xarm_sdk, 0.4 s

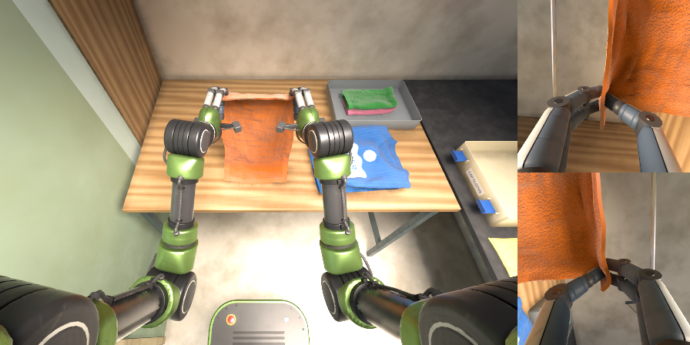R 661 -104 386, 98 20 -1, 1 0 100, 0, tips 0 -6 142, 12 7 144, -12 7 144. L 660 104 386, 98 -20 -1, -1 0 -100, 0, tips 0 6 142, 12 -7 144, -12 -7 144. Base. Head 0 57. Camera 103 0 860, 54 0 -84, 0 -100 0
right.set_servo_cartesian([660.6, -103.5, 385.5, 90.6, 0.0, 101.3])
right.set_gripper_position(0)
right.move_thumb(0.0, -6.0, 141.7)
right.move_index(11.5, 7.4, 143.7)
right.move_middle(-11.5, 6.9, 144.1)
left.set_servo_cartesian([660.2, 104.1, 386.4, -90.7, -0.2, -101.3])
left.set_gripper_position(0)
left.move_thumb(0.0, 5.9, 142.2)
left.move_index(11.5, -7.1, 144.5)
left.move_middle(-11.5, -7.3, 144.5)
base.move(0.0, 0.0, 0.0)
head.move(0.1, 57.4)

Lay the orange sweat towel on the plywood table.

right.set_servo_cartesian([700.6, -103.6, 347.0, 94.9, 0.0, 100.5])
right.set_gripper_position(1)
right.move_thumb(0.0, 7.3, 134.2)
right.move_index(11.5, -2.9, 139.3)
right.move_middle(-11.5, -4.3, 138.9)
left.set_servo_cartesian([700.1, 105.1, 348.1, -95.0, -0.2, -100.5])
left.move_thumb(0.0, -9.2, 134.0)
left.move_index(11.5, 5.5, 138.6)
left.move_middle(-11.5, 5.4, 138.5)
base.move(0.0, -0.1, 0.0)
